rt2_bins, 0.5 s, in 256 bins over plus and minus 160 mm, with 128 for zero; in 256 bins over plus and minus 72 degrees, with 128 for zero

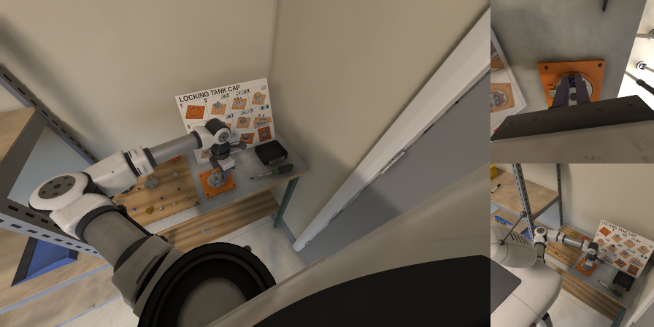R 652 -122 838, 1 0 -100, -98 -19 -1, 13. Base. Camera 241 -32 1389, 59 -27 -76, -41 -91 0

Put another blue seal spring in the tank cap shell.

0 140 173 155 128 128 126 208 128 128 128
